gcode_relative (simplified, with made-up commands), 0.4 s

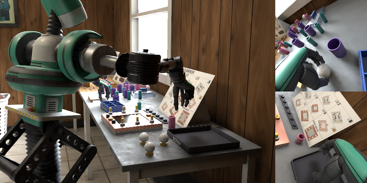R 442 -363 911, 1 0 -100, 99 17 1, 61, tips 15 9 125, 24 85 125, 6 85 125, -10 40 66, -22 39 59. L 643 392 799, 0 -1 -100, -99 -17 0, 36, tips 15 -19 124, 24 -70 125, 6 -69 126, -10 -40 66, -21 -39 60. Base. Camera -628 -1108 1222, 72 67 -19, 68 -73 -1

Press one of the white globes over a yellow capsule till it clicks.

T2 G91 G1 X-0.6 Y0.5 Z1.4 A0.0 B0.0 C0.0 S17.9
T2 M100 (thumb) 2.0 -20.3 -6.5
T2 M100 (index) -1.8 10.8 -2.4
T2 M100 (middle) -1.1 11.1 -3.3
T2 M100 (ring) 0.1 0.1 -5.3
T2 M100 (little) 0.7 -0.4 -4.6
